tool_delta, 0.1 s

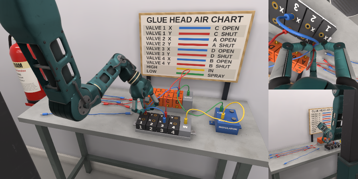R 26 469 655, 16 98 8, -95 13 30, 8, tips 0 -10 137, 11 6 137, -12 7 136. Base. Camera 534, -3 48 87, 100 5 0

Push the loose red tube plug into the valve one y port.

R500502506500500500492t500509493i485491488m514492489 B500500500
